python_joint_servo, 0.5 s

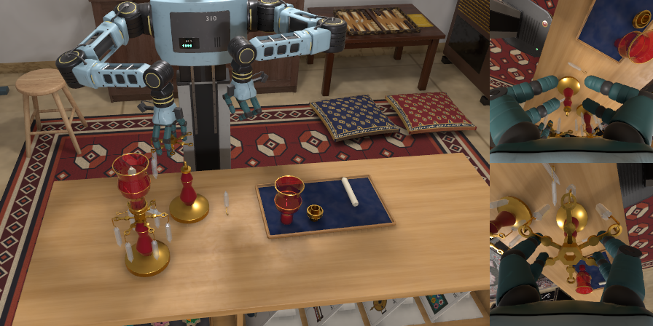R joints 73 38 -73 106 -103 94 92, 468 -106 257, 8 8 -99, -89 45 -4, 78, tips 17 -49 133, 19 45 134, -19 43 133, -19 -46 133. L joints 95 41 -89 114 -85 92 102, 412 112 301, 0 0 -100, 88 48 0, 30, tips 19 23 109, 19 -23 109, -19 -24 109, -19 24 109. Torso joints 733. Base. Camera 1660 -7 1118, -78 8 -62, 10 100 1
right.servo_j([1.281, 0.670, -1.267, 1.857, -1.801, 1.636, 1.599])
right.gripper.move(0.078)
right.move_thumb(0.017, -0.049, 0.133)
right.move_index(0.019, 0.045, 0.134)
right.move_middle(-0.019, 0.043, 0.133)
right.move_ring(-0.019, -0.046, 0.133)
left.servo_j([1.665, 0.714, -1.560, 1.992, -1.478, 1.611, 1.776])
left.gripper.move(0.030)
left.move_thumb(0.019, 0.023, 0.109)
left.move_index(0.019, -0.023, 0.109)
left.move_middle(-0.019, -0.024, 0.109)
left.move_ring(-0.019, 0.024, 0.109)
torso.move(0.733)
base.move(0.000, 0.000, 0.000)

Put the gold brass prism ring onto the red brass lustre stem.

right.servo_j([1.314, 0.516, -1.294, 1.636, -1.805, 1.727, 1.832])
right.gripper.move(0.063)
right.move_thumb(0.019, -0.039, 0.134)
right.move_index(0.019, 0.029, 0.134)
right.move_middle(-0.019, 0.027, 0.133)
right.move_ring(-0.019, -0.029, 0.134)
left.servo_j([1.664, 0.717, -1.562, 1.997, -1.485, 1.606, 1.842])
left.gripper.move(0.031)
left.move_ring(-0.019, 0.023, 0.109)
